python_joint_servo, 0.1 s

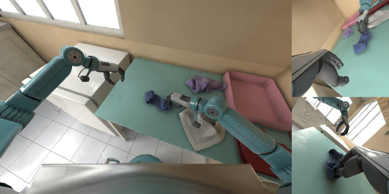R joints 14 47 -29 123 54 -39 -12, 429 -128 861, 25 32 -91, 58 71 40, 0, tips 14 36 125, 22 49 125, 3 50 126. L joints 57 42 -43 99 77 -68 -21, 532 158 942, 5 -10 -99, -49 86 -11, 36, tips 15 -21 124, 21 -72 125, 4 -72 125. Torso joints 290. Base. Head 0 55. Camera 147 0 1334, 57 0 -82, 0 -100 0
right.servo_j([0.241, 0.814, -0.511, 2.155, 0.942, -0.676, -0.202])
right.gripper.move(0.000)
right.move_thumb(0.014, 0.036, 0.125)
right.move_index(0.022, 0.049, 0.125)
right.move_middle(0.003, 0.050, 0.126)
left.servo_j([0.994, 0.735, -0.758, 1.732, 1.348, -1.185, -0.363])
left.gripper.move(0.036)
left.move_thumb(0.015, -0.021, 0.124)
left.move_index(0.021, -0.072, 0.125)
left.move_middle(0.004, -0.072, 0.125)
torso.move(0.290)
base.move(0.000, 0.000, 0.000)
head.move(0.000, 0.959)

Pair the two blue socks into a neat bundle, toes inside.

right.servo_j([0.464, 0.739, -0.580, 2.155, 0.930, -0.982, -0.103])
right.move_thumb(0.017, 0.060, 0.116)
right.move_index(0.019, 0.035, 0.119)
right.move_middle(0.005, 0.042, 0.122)
left.servo_j([0.995, 0.735, -0.758, 1.731, 1.348, -1.186, -0.364])
left.move_middle(0.004, -0.073, 0.126)
